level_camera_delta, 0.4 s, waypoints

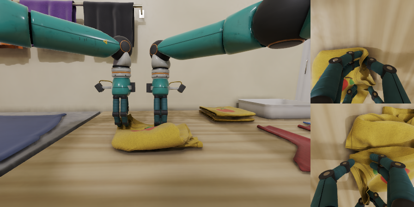R 16 132 441, -1 100 -7, 0 -7 -100, 35, tips 0 -27 145, 12 26 146, -12 26 146. L -106 129 432, 0 100 0, 0 0 100, 0, tips 0 7 143, 12 -7 145, -12 -6 144. Base. Head 0 9. Camera 945, 0 15 99, 100 0 0

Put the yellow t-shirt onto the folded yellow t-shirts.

R499512501500500500501t500500500i500500500m500500500 L500500500t500485492i500512495m500509496 E500501
